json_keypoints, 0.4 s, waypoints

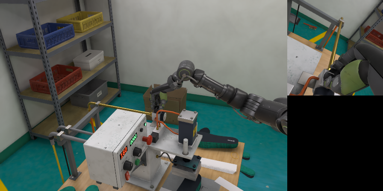R 345 -626 1027, 17 12 -98, 55 -83 0, 21, tips 19 32 113, 22 69 113, 5 70 114, -11 64 111, -28 66 99. Camera 725 299 1639, -29 -83 -48, -93 36 -6
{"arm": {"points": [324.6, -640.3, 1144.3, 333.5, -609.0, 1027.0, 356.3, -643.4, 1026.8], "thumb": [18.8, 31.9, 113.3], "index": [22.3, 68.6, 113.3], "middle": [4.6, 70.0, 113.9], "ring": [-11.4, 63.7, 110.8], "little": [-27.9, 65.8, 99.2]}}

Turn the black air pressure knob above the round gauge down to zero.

{"arm": {"points": [323.7, -640.9, 1144.4, 330.2, -607.6, 1027.1, 356.5, -643.9, 1026.9], "thumb": [16.2, 29.3, 112.5], "index": [22.3, 71.0, 113.6], "middle": [4.6, 72.8, 113.9], "ring": [-11.4, 66.7, 110.8], "little": [-27.8, 68.2, 99.2]}}
